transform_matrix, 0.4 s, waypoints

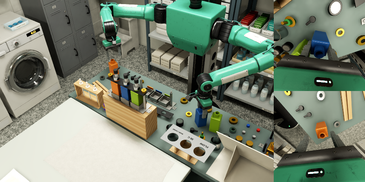R 493 -339 169, 0 2 -100, 92 -39 0, 72. L 552 356 90, 0 1 -100, -60 -80 -1, 49. Base. Camera 1535 810 1162, -56 -52 -65, -64 77 -7
right matrix: 0.391 0.920 0.004 0.493 0.920 -0.391 0.015 -0.339 0.015 -0.003 -1.000 0.169; gripper: 0.072
left matrix: 0.802 -0.597 0.002 0.552 -0.597 -0.802 0.006 0.356 -0.002 -0.006 -1.000 0.090; gripper: 0.049
base: 0.000 0.000 0.000

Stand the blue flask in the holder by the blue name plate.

right matrix: 0.353 0.936 0.008 0.493 0.935 -0.353 0.014 -0.361 0.016 0.003 -1.000 0.153
left matrix: 0.802 -0.597 0.002 0.552 -0.597 -0.802 0.007 0.356 -0.002 -0.006 -1.000 0.090; gripper: 0.044
